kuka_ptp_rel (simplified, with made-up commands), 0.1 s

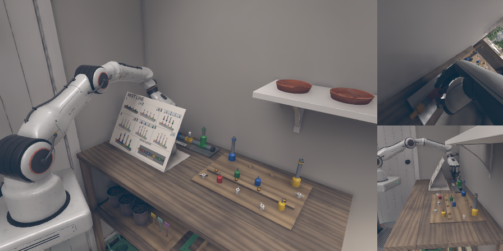R joints -38 59 47 -59 90 71, 724 377 80, -6 8 -100, 63 -77 -10, 24, tips 10 42 175, 34 87 177, 8 88 178, -15 60 80, -31 59 72. Torso joints 488. Base. Camera 110 -726 639, 52 74 -41, 82 -57 2

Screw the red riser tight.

PTP_REL {A1 -0.02, A2 -0.67, A3 1.17, A4 0.20, A5 -1.10, A6 0.00}
GRIP(27.4)
SET_ring({ring_x 0.1, ring_y 1.1, ring_z 0.2})
